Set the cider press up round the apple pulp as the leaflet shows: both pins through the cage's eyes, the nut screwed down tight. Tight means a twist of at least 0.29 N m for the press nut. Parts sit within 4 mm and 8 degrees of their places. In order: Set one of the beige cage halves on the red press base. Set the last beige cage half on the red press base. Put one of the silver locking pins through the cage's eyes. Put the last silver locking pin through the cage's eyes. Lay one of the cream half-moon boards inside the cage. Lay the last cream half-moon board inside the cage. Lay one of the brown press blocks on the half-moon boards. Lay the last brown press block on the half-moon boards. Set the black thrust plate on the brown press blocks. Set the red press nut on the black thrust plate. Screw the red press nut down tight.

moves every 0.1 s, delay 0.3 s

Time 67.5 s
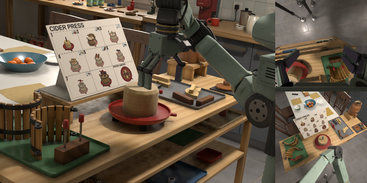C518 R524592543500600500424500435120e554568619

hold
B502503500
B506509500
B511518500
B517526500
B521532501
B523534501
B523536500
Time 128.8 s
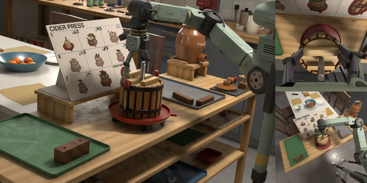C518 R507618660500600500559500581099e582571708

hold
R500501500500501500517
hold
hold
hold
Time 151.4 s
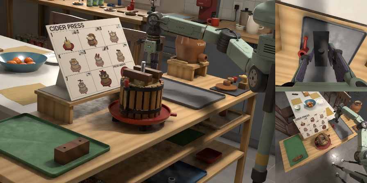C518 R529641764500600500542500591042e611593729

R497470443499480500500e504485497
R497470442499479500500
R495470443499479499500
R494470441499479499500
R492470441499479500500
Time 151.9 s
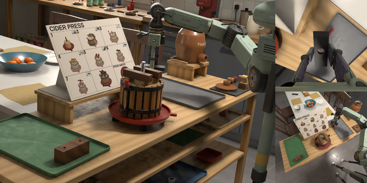C518 R528626736499600501509499600042e617587729

R491470443499479500500
R490470444499479500500
R489470443499479500500
R488470442500479500500
R487470442500479500500
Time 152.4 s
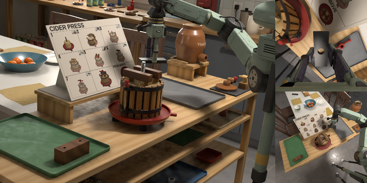C518 R526611704500600500470500595042e610579725

R486470445499480500500
R486471447499480500500
R486474451500482500500
R488479459500485501500
R491487470499489501500
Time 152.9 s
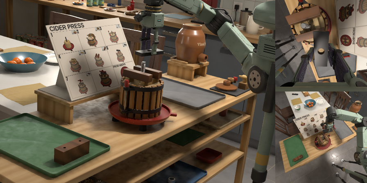C518 R519595673500600500435501576042e594570715

R494496481499493500500
R496512490500496500500
R498524495
R499522498
R500513499
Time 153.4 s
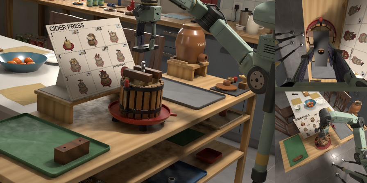C518 R515588656500600499420501561042e581565704

R500505499
R501501500
hold
hold
hold
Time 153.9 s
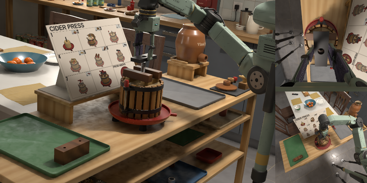C518 R514597654500600500420500560042e581569706

R500501500
R500505500
R500508500
R500509500
R500512500
R500515501
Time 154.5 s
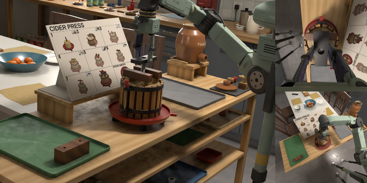C518 R514599654500600500420500560042e581570707

R501514501
R501510500
hold
R500500500
hold
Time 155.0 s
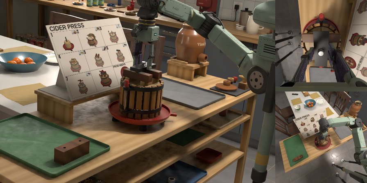C518 R514607655500600500420500560042e581573709

hold
R500501500500499500516
hold
hold
hold
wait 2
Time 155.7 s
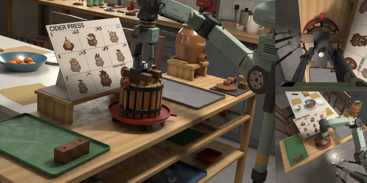C518 R515608655500600499419500559048e581574709

R500496500
R500489500
R500480503
R502471508500500500503
R504475519
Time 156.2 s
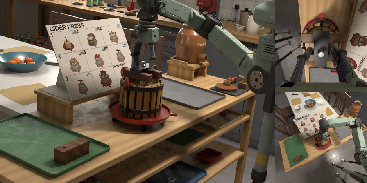C518 R515607655500600499419500559058e581574709

R506490533
R508506546e520513520
R509518553e528513523
R510523557500499500500e535507521
R511525558e533510519
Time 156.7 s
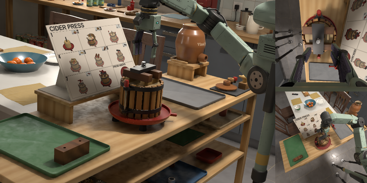C518 R516596663500600499419500559061e585570710

R511525559
R511525559e530507513
R511525559501499500500e528503510
R511523557
R510525558
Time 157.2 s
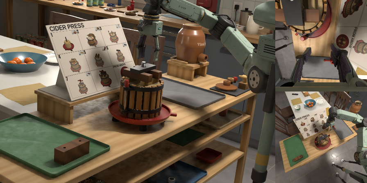C518 R520608694500600499419501558061e601578722

R511526559
R510528554501499500500
R509533549
R506539539
R503539523
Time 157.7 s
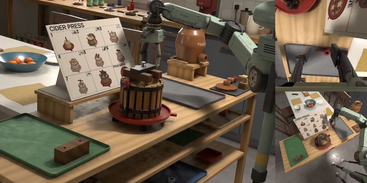C518 R525621723500600499418501557061e613584728

R501532509
R500521501
R500511499
R500505500
hold
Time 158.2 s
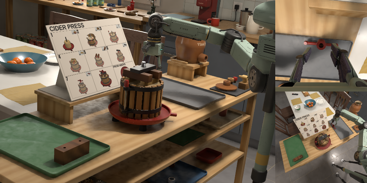C518 R528642744500600499418501557061e617594731

hold
R499505499500500500490
R499510499
R500514500
R500515500
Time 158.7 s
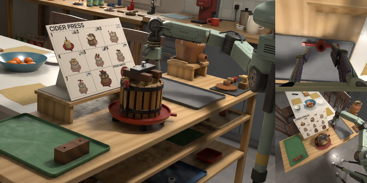C518 R528645744500600500418500557061e617596731

R500512500
R500508500500500500460
R500504500500500500460
R500502500500500500460
R500500500500500500460
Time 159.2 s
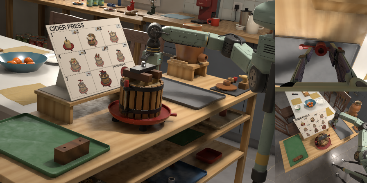C518 R528651743500600500418500557051e617599732

hold
hold
R500493500
R500483500
R500466500
